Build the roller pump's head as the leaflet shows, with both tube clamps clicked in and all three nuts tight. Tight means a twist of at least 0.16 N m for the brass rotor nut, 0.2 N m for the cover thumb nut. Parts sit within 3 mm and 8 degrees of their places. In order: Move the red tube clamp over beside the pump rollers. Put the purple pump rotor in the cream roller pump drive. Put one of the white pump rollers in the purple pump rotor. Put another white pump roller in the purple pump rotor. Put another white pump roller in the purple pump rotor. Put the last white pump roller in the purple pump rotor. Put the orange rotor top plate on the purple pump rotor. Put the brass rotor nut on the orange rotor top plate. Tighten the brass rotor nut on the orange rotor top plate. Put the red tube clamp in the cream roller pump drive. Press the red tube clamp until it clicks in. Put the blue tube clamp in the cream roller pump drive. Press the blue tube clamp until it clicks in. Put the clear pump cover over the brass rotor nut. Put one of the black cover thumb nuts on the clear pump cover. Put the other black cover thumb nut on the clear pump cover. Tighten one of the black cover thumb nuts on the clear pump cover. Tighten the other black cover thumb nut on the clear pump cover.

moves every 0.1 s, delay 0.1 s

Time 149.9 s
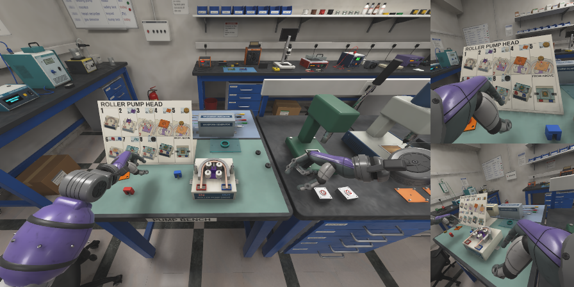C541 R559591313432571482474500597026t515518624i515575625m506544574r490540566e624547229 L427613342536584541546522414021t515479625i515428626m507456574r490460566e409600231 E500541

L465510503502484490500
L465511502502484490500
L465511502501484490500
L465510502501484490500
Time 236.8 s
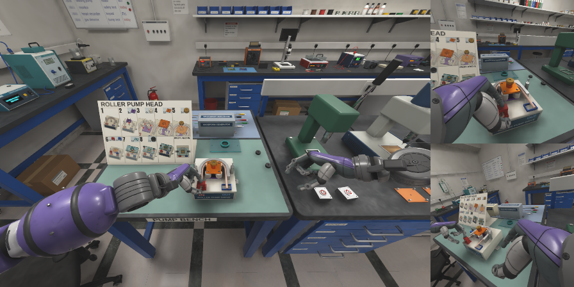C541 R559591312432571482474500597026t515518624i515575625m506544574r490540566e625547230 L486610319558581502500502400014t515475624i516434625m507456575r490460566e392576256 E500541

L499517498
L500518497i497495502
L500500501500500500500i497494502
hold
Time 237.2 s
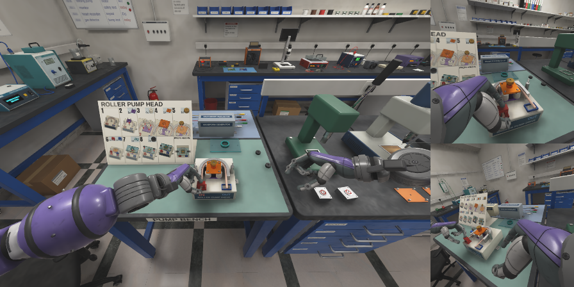C541 R559591312432571482474500597026t515518624i515575625m506544574r490540566e625547230 L486610319559581503500504400014t515475624i516434625m507456575r490460566e392576255 E500541

Li497494501
Li498495501
hold
hold
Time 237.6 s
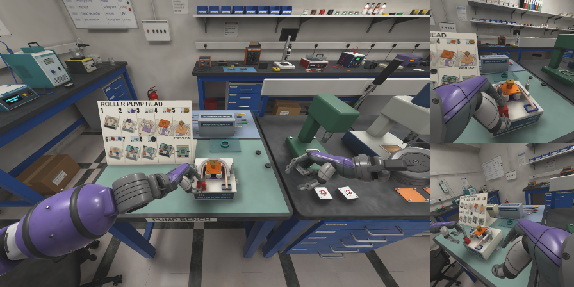C541 R559591312432571482474500597026t515518624i515575625m506544574r490540566e625547230 L486610319559581504500504400015t515475624i515432626m507456575r490460566e392576255 E500541

L500501501
R500501500 L500491501i499495500
L497482504499500501500t500501500i499494500
L487486514499498505500i500499499
L476498524498497510500i501502499
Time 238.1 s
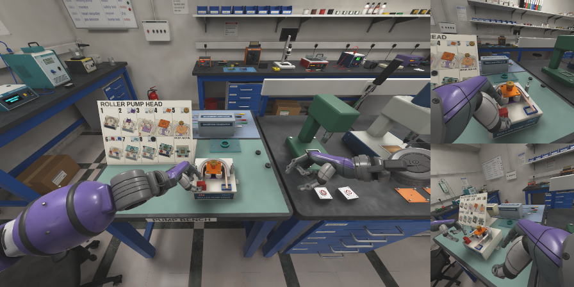C541 R559591312432571482474500597026t515518624i515575625m506544574r490540566e625547229 L485606321557582503500504400018t515475624i514427626m507456575r490460566e391573257 E500541

L470510531497496514500
L468517533497496514500i501502500
L467520534498496514500i500501500
L466521534498496515500e506495514
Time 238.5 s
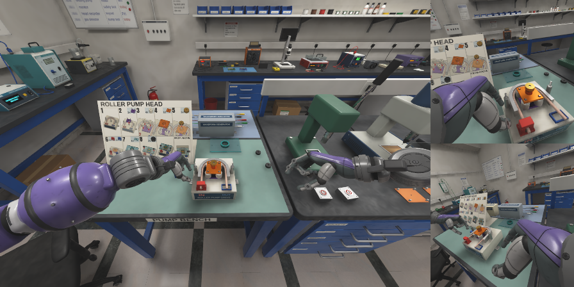C541 R559591312432571482474500597026t515518624i515575625m506544574r490540566e625547229 L474609332543590503505501400018t515475624i515430625m507456575r490460566e392571261 E500541

L469520532498496514500e508496515
L472519529498496512500
L480519520499497509500
L489517510500498505500
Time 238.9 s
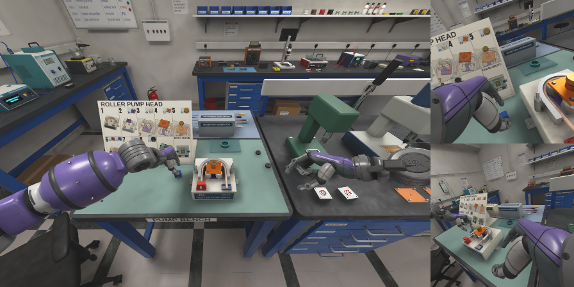C541 R559591312432571482474500597026t515518624i515575625m506544574r490540566e624547229 L460618345525597501510499401017t515475624i515430625m507456575r490460566e395570267 E500541

L496512504
hold
L500500500
hold
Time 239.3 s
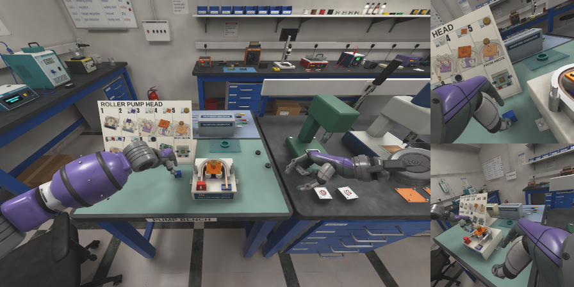C541 R559591312432571482474500597026t515518624i515575625m506544574r490540566e624547229 L457623348521598502512499401017t515475624i515430625m507456575r490460566e397571268 E500541

L500501500
L502507500500499501500
L503513500t500498500i500503500
L503515500t500495500i500505500
L501513500501500500500i500505500
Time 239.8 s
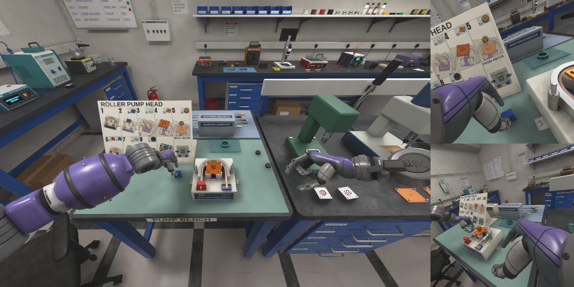C541 R559592312432571482474500597026t515518624i515575625m506544574r490540566e625547229 L457626348520598502513499401017t515475624i515431625m507456575r490460566e398573268 E500541

L500508499t500496500i500505500
Lt500496500i500505500
Lt500496500i500505500
Lt500496500i501506500
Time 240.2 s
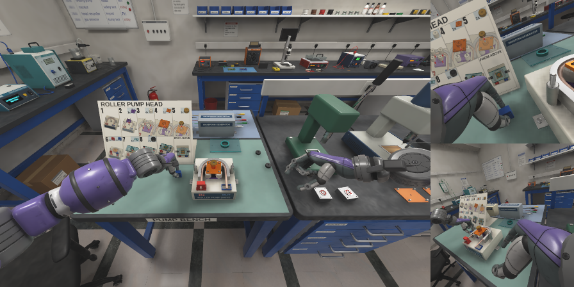C541 R559591312432571482474500597026t515518624i515575625m506544574r490540566e625547229 L458629348520598503513500401009t515470624i515437626m507456575r490460566e399574268 E500541

Lt500496500i501506500
Lt500498499i500503499m500500499
Lt501493498i501507497m500500498r500500498
Lt501489496i501510496m500500497r500500497
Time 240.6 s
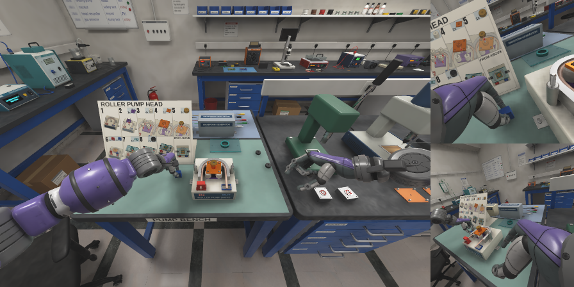C541 R559592312432571482474500597026t515518624i515575625m506544574r490540566e625547229 L458629348520598503513500401005t515468625i516440626m507456574r490460566e398574268 E500541

Lt501488496i502510496m500500497
L500498500i502511497m500500497r500500497
L501489500t501489497m500500497r500500497
L501476499m500500497
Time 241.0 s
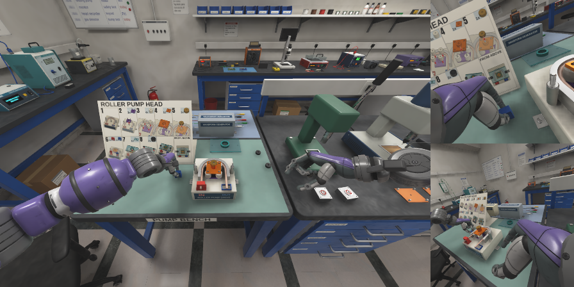C541 R559592312432571482474500597026t515518624i515575625m506544574r490540566e625547229 L458629348520598503513500401004t515467624i516441625m507456571r490460563e398574267 E500541

L505464494m500500497r500500497
L510459487499500500500e494485505
L518460478497501500500m500500497r500499497e496486507
L524469471495503500500e500491508
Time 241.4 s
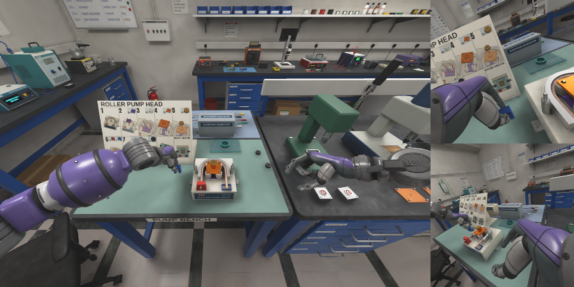C541 R559592312432571482474500597026t515518624i515575625m506544574r490540566e625547229 L460616345520598503513500401004t515467624i516441626m507456568r490460559e396570269 E500541

L528476466495503500500e504497508
L531480463495503499500m500500497r500499499e507500509
L533482461495503499500
L534485464495503500500
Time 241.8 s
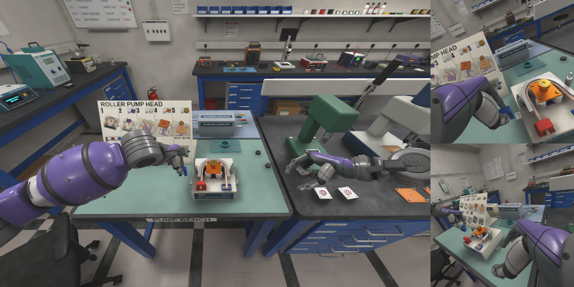C541 R559591312432571482474500597026t515518624i515575625m506544574r490540566e625547229 L471604331521598496509494401004t515467624i516441626m507456565r490458557e397568272 E500541

L540488471495503500500t502489497m500499499r500499499
L546493481494503500500
L549499497494503499500
L550506509494503499500e545505527
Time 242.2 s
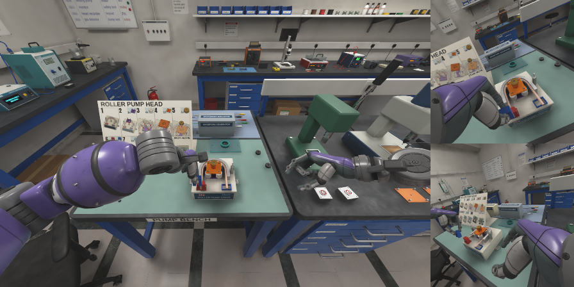C541 R559591312432571482474500597026t515518624i515575625m506544574r490540566e625547229 L487599319521597489505487401004t515467624i516441626m507455563r490457556e408571280 E500541

L545509516495503500500
L540510517497503500500
L528513512498502499500
L516514507
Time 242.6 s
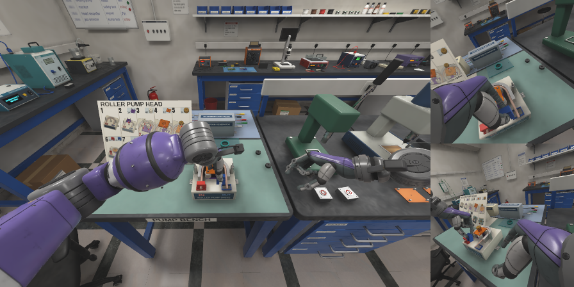C541 R559591312432571482474500597026t515518624i515575625m506544574r490540566e625547229 L506602324520596480501480402004t515467624i516441626m507455563r490457556e426572289 E500541

L506510503
hold
L499501500
hold
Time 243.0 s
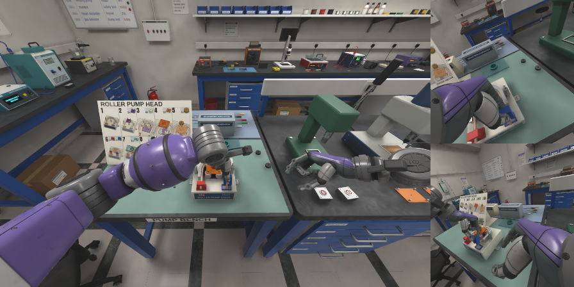C541 R559591312432571482474500597026t515518624i515575625m506544574r490540566e625547229 L510606325521596479500479402004t515467624i516441626m507455563r490457556e430574290 E500541

hold
hold
L500500500500499500500
L499501499500498501500
L499502499501498501500
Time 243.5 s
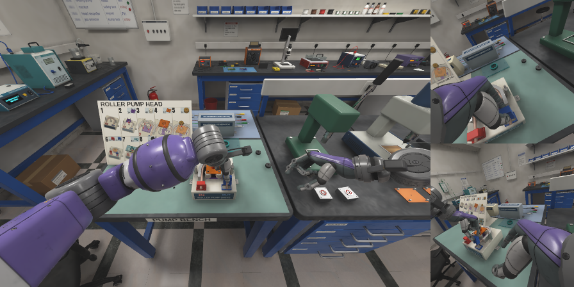C541 R559591312432571482474500597026t515518624i515575625m506544574r490540566e625547229 L510606325521596480501479402004t515467624i516441626m507455563r490457556e430574290 E500541

L499504499
L500505500
L500505500
L500504500
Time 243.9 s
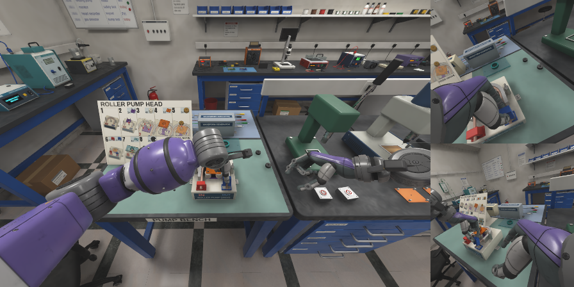C541 R559591312432571482474500597026t515518624i515575625m506544574r490540566e625547229 L510608325520596481503480402004t515467624i516441626m507455563r490457556e430575289 E500541

L500505500
L500505500
L500505500
L500504500
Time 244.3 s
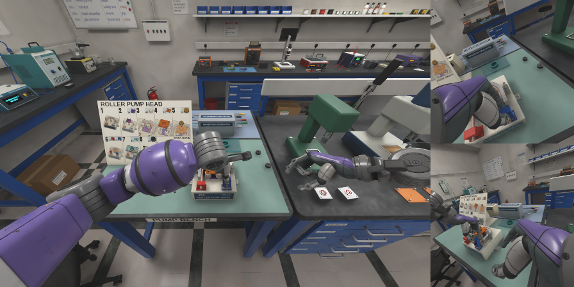C541 R559591312432571482474500597026t515518624i515575625m506544574r490540566e625547229 L510610325520596481503480402004t515467624i516441626m507455563r490457556e430576288 E500541

L500504500
L500504500
L500503500
hold
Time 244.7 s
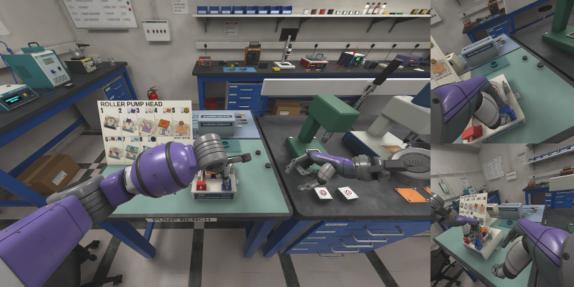C541 R559591312432571482474500597026t515518624i515575625m506544574r490540566e625547229 L510612325520596481503480402004t515467624i516441626m507455563r490457556e429577288 E500541

L500500501
L500500502
L500500502
L500501500502500500500
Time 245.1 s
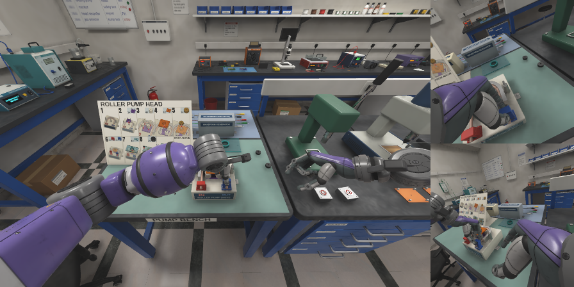C541 R559591312432571482474500597026t515518624i515575625m506544574r490540566e625547229 L510612326520596481503480402004t515467624i516441626m507455563r490457556e429577288 E500541

L500501497507500500500
L500502495511500500500
L500503493514500500500
L500503493513499500500e493504493
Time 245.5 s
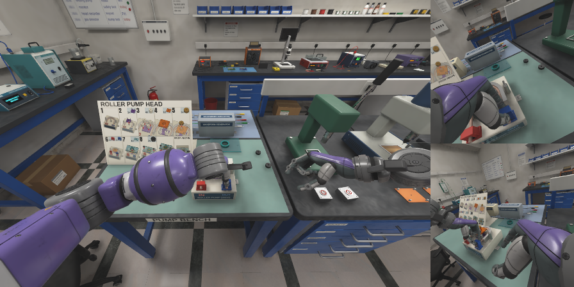C541 R559591312432571482474500597026t515518624i515575625m506544574r490540566e625547229 L510612325520598492503491400004t516467624i516441626m507455563r490457556e428578287 E500541

L500501496508500500500e496501497
hold
hold
hold
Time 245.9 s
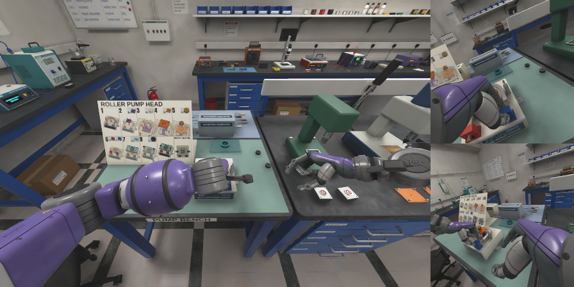C541 R559591312432571482474500597026t515518624i515575625m506544574r490540566e625547229 L510613324520598501503501400004t516467624i516441626m507455563r490457556e427579285 E500541

Lt501494499i501507498
Lt500499500i500501500
Lt500501500i500499500
Lt500501500i500498500
L500501500t500502500i500498500
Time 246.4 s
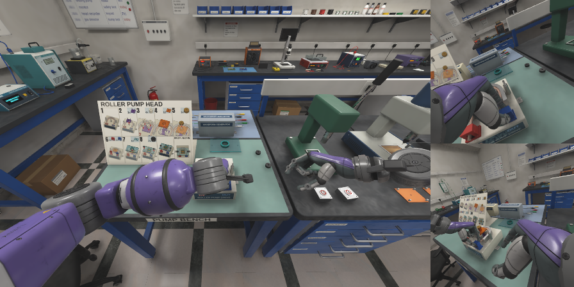C541 R559591312432571482474500597026t515518624i515575625m506544574r490540566e625547229 L510613324520598501503501400006t515468625i516440626m507455563r490457556e427579285 E500541

Li499497500
Lt500507500i499491500m500501503r500501503
Lt500506500i499490500m500502504r500501505
Lt500503500i499490500m500501508r500501505
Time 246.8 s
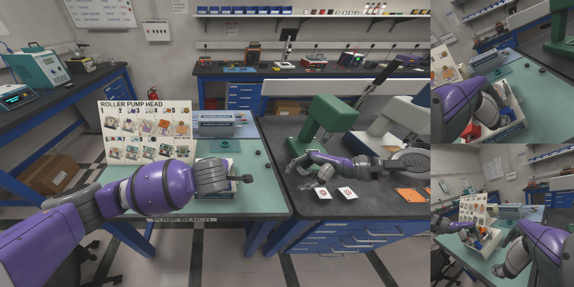C541 R559591312432571482474500597026t515518624i515575625m506544574r490540566e625547229 L510613324520598501503501400010t515471625i516438626m507455563r490457556e427579285 E500541

Li499494499m499500505r500501506
L500497500m499500506r500501505
L500489498m500500502r500501504
L501485494i500502501m500500502
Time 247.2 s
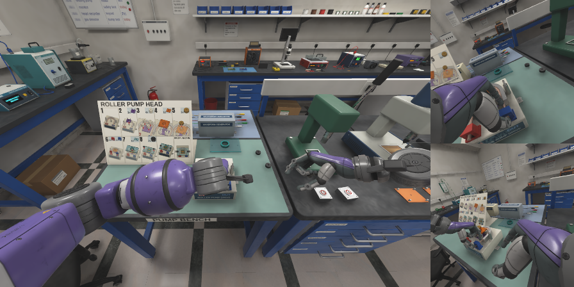C541 R559591312432571482474500597026t515518624i515575625m506544574r490540566e625547229 L509613324520598501503501400017t515474625i515428625m506456571r490459564e427579285 E500541

L501491487499502500500i500504501m500500502
L501498485
L500501491m500500502r500500501
hold
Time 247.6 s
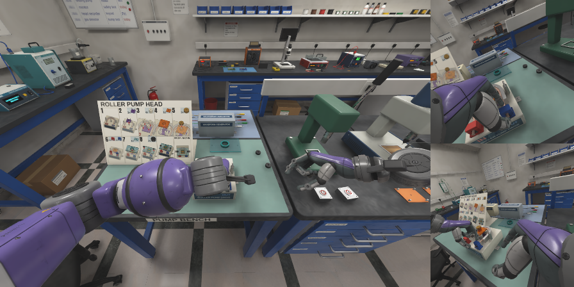C541 R559591312432571482474500597026t515518624i515575625m506544574r490540566e625547229 L510609319520598500501500400016t515474625i515430626m506457573r490459565e427579285 E500541

hold
hold
L500502500
L500504500
L500506500
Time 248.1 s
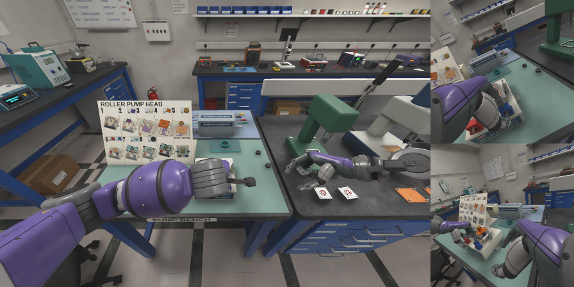C541 R559591312432571482474500597026t515518624i515575625m506544574r490540566e625547229 L510609319520598500501500400015t515474625i515431626m506457574r490459566e427579285 E500541

L500507500i500501500
L500509499
L500511498499501500500
L500513498i500499500
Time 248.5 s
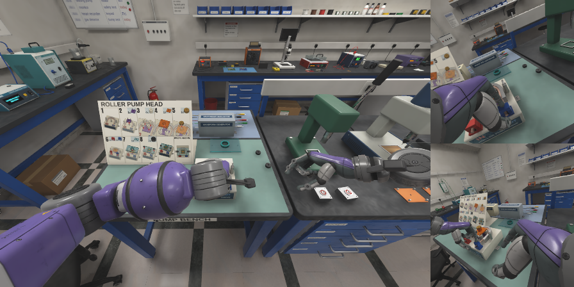C541 R559591312432571482474500597026t515518624i515575625m506544574r490540566e625547230 L510610319521598501501501400015t515474625i515433625m506457574r490459566e427580285 E500541

L500515498
L500517498i500498501
L500518497
L501520496i500496502
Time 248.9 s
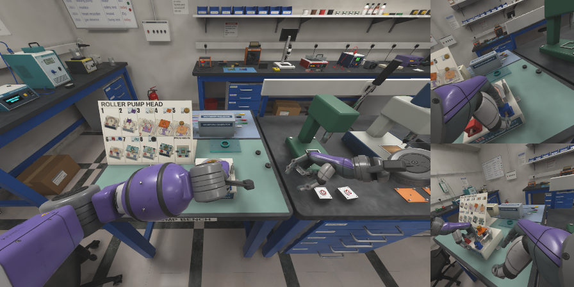C541 R559592312432571482474500597026t515518624i515575625m506544574r490540566e625547230 L510611320522598503500503400014t515474625i515434624m506457574r490459566e426580284 E500541

L501500501499500500500
Li500495503
Li499495502
Li500501500
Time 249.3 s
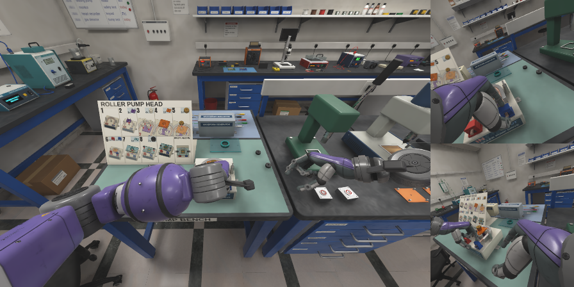C541 R559592312432571482474500597026t515518624i515575625m506544574r490540566e624547229 L510610320522598504501504400016t515474625i515431626m506457574r490459566e426580284 E500541

R500500499
L500501500500500500500i500501499
R498503506500502500500t500494500i500506500e498507504 L499495500t500504500i500498499
R493506515500504500500t500490500i500510500e495519509 L496483499t499507500i499493499
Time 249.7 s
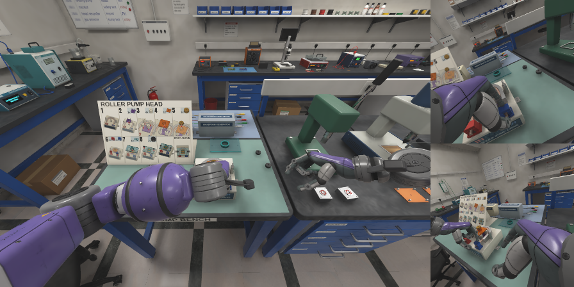C541 R559591312432571482474500597026t515518624i515575625m506544574r490540566e625547229 L510610320522598503501503400015t515474625i515431626m506457574r490459566e426580284 E500541

R487510527500507499500e491532517 L484477498499501497500t500507500
R481515536500510498500t500495500 L466482497498504493500i500496500
R477518543499512498500 L451488496498506489500e435485469
R475516546500513498500 L444490495498506488500e428477458
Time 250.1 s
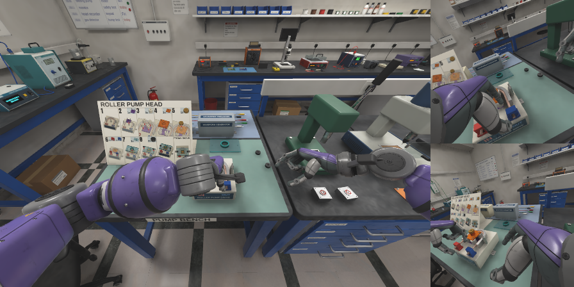C541 R554596322431571488483501599040t515509624i515584625m506544574r490540566e621558236 L503604319526597501499502400025t515481625i515425625m506457574r490459566e417577282 E500541

R476517547500513498500 L444491494498506488500e432470451
R477518547500513499500 L445492493497506488500
R478517546501513499500 L445491494497506487500
R477519546500513498500 L444492494497506487500
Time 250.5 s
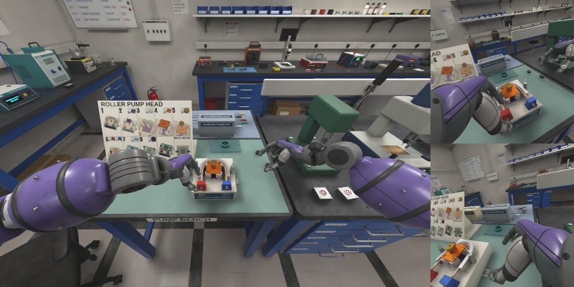C541 R545603342431572499500501600040t515509624i515585625m506544574r490540566e611573251 L482599317542591496490500401026t515481625i515425625m506457574r490459566e390566263 E500541

R478517543500513498500 L448492495498505488500
R480517541500512498500 L451492495498505489500
R482516538501511498500 L455493496498505490500
R482515537500511498500 L457494496498504490500
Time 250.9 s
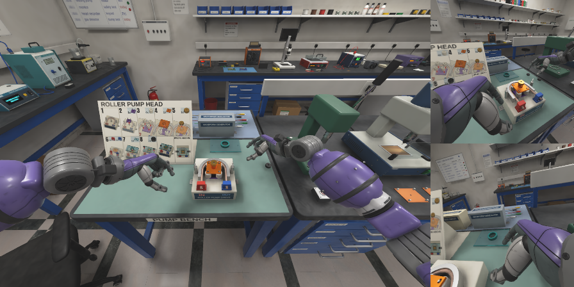C541 R535610361433574510517501599040t515509624i515585625m506544574r490540566e596582264 L460596314556582489482499402026t515481625i515425625m506457574r490459566e376547243 E500541

R482515536500511499500 L459495496498504491500
R482516538500511499500 L463494497498504492500
R481519542500512499500 L470494497499504493500
R479519545500513498500 L479496498499503494500
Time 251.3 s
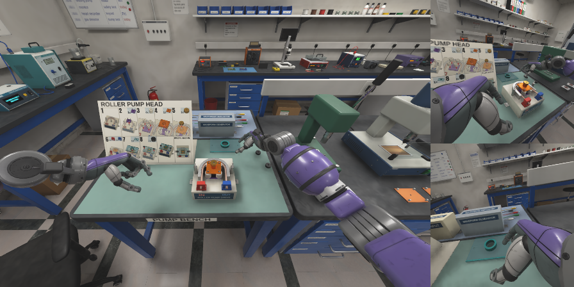C541 R526616379437575521533501594040t515509624i515585625m506544574r490540566e575585278 L441592313566573483476499403026t515481625i515425625m506457574r490459566e373535233 E500541

R479518542500513498500 L491499499
R482518534500511498500
R490520521500507499500
R497517510
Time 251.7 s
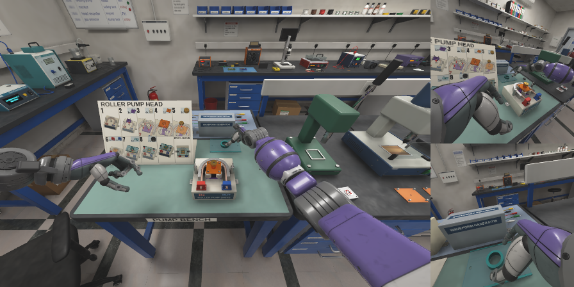C541 R519622394442576529546500589040t515509624i515585625m506544574r490540566e559581287 L438592312568571482474500403026t515481625i515425625m506457574r490459566e373534232 E500541

R501510503500502500500
hold
hold
hold
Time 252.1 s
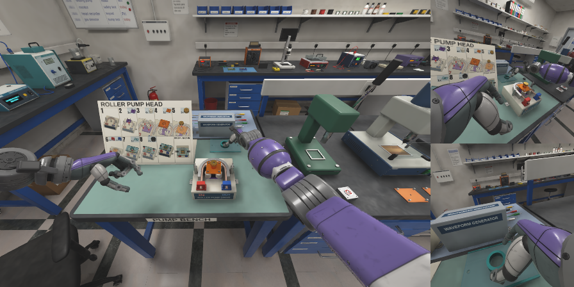C541 R518626397443576531548500588040t515509624i515585625m506544574r490540566e554579289 L438592312568571481474499403026t515481625i515425625m506457574r490459566e373535232 E500541

hold
hold
R500501500
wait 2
R500500500
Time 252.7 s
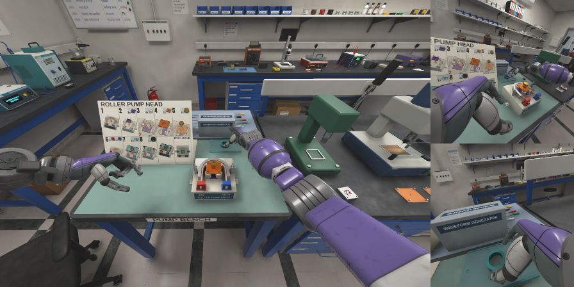C541 R518627397444576531549500587040t515509624i515585625m506544574r490540566e554579289 L438592312568571481474499403026t515481625i515425625m506457574r490459566e373535232 E500541

hold
R500501500
R495507503500502500500
R490513506500503500500t500504500i500496500
R490515506t500506500i500494500
R495513503500501500500t500506500
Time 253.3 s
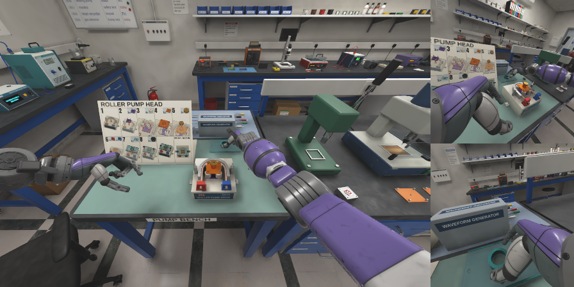C541 R515630399444576532551500586038t515511624i515583625m506544574r490540566e549578290 L438592312568571481474499403026t515481625i515425625m506457574r490459566e373535232 E500541

R499508501500501500500t500504500i500495500
R500503500t500503500i500495500
Rt500503500
Rt500501500i500498500
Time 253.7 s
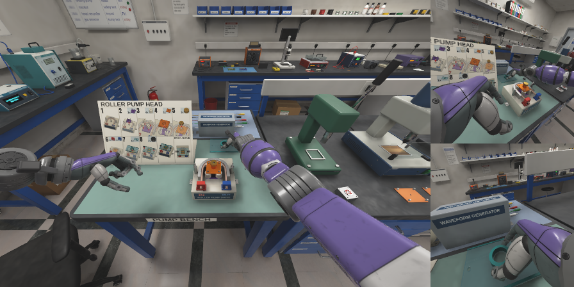C541 R515633399445576533551500586031t515515624i515577625m506544574r490540566e545575292 L438592312568571481474499403026t515481625i515425625m506457574r490459566e373535232 E500541

Rt500505500i501494500m500500499r500500499
Rt500510499i501490499m500500497r500500497
Rt501511499i502489499
Rt500513498i501488498m500500497r500500497
Ri501488498m500500497r500500497
R500499500m500500497
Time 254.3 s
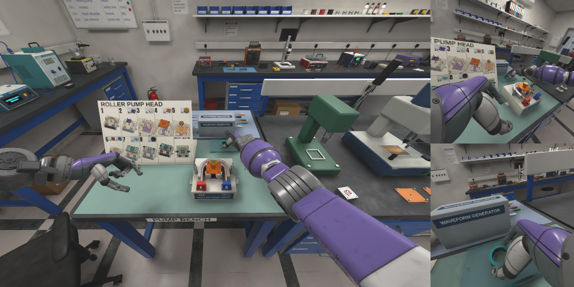C541 R515633399445576533551500586029t515516625i515576625m506544571r490540563e545575292 L438592312568571481474499403026t515481625i515425625m506457574r490459566e373535232 E500541

R500490499m500500497r500500497
R499478497
R497468489t502512498m500500497r500501497
R495465479e529520483
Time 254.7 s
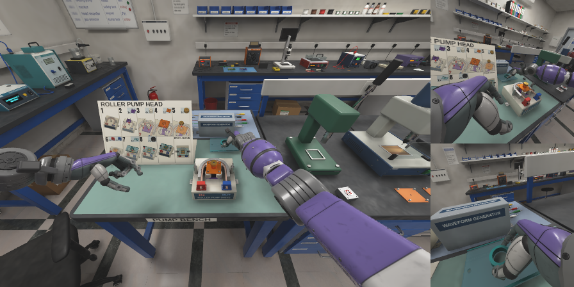C541 R514629398445577533552500586029t514516624i515576625m506544567r490540560e548578290 L438592312568571481474499403026t515481625i515425625m506457574r490459566e373535232 E500541

R494464472m500500497r500501498e528518483
R492462469500499500500
R491460468m500501498r500501499
R490459467
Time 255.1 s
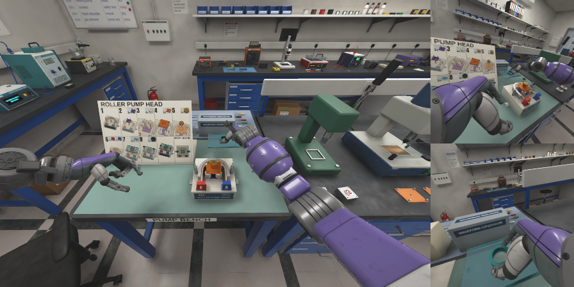C541 R512614388445577533552500586029t515516624i515576625m506544564r490541557e559585283 L438592312568571481474500403026t515481625i515425625m506457574r490459566e373535232 E500541

R490462466
R490466463r499501499e512505492
R489474458
R488483455500498500500
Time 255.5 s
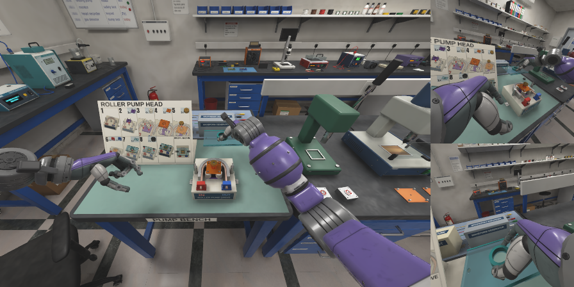C541 R508597372445577534552500586029t515516624i515576625m506545563r490543556e565589278 L438592312568571481474499403026t515481625i515425625m506457574r490459566e373535232 E500541

R486493452
R486502452
R487507453e503515478
R488509457e504513479
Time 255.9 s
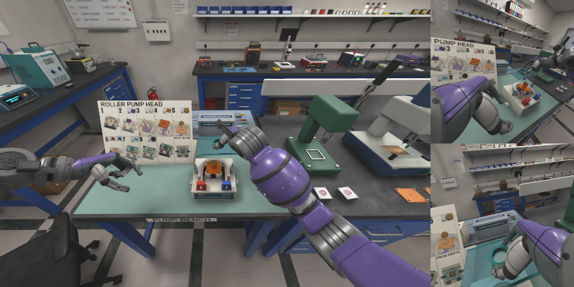C541 R503594354445576533551499586029t515516624i515576625m506545563r489543556e566594271 L438591312568571481474499403026t515481625i515425625m506457574r490459566e373535232 E500541

R491512469
R494515482 L500500500
R497511492
hold
